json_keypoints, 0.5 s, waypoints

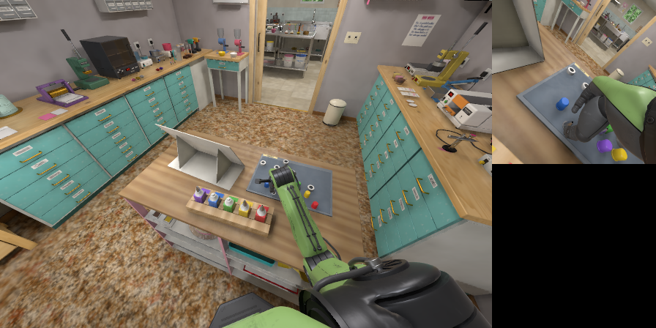R 532 -276 82, 0 0 -100, 91 -41 0, 17, tips 15 25 124, 15 69 125, 7 44 73, -10 40 66. Base. Head -17 46. Camera 127 -25 709, 66 -21 -72, -30 -95 0
{"arm": {"points": [532.1, -276.5, 201.9, 515.1, -268.6, 82.0, 548.8, -283.7, 81.9], "thumb": [15.0, 24.8, 124.4], "index": [15.1, 69.0, 125.3], "middle": [6.7, 44.4, 73.2], "ring": [-9.7, 40.4, 65.9]}, "base": [0.0, 0.0, 0.000], "head": [-0.301, 0.801]}

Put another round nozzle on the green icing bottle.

{"arm": {"points": [540.8, -300.9, 183.2, 524.9, -292.3, 63.2, 557.1, -309.0, 63.2], "thumb": [15.7, 24.2, 124.0], "index": [14.9, 69.5, 125.1], "middle": [5.7, 43.4, 73.9]}}
